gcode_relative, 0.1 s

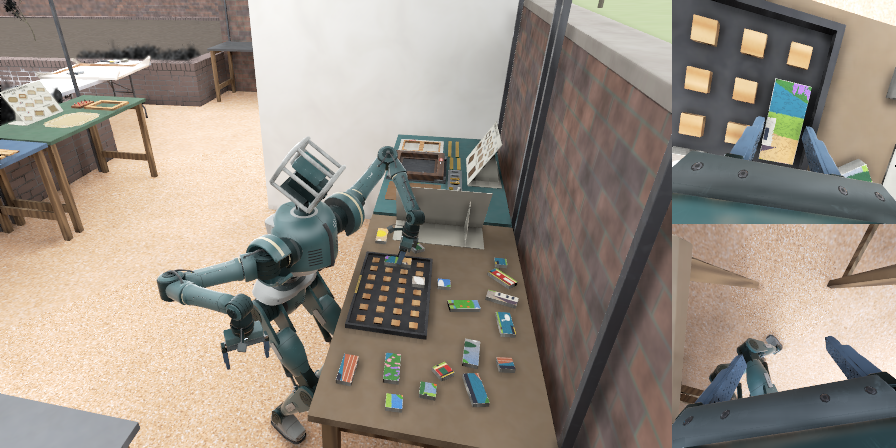R 198 -476 919, -1 1 -100, -50 -87 0, 110. L 248 357 861, -22 -10 -97, -43 90 0, 54. Base. Camera 1043 -1102 1983, -53 68 -50, 79 61 -1

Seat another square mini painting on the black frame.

T2 G91 G1 X-0.3 Y4.6 Z15.9 A0.0 B0.0 C-1.5 S53.8
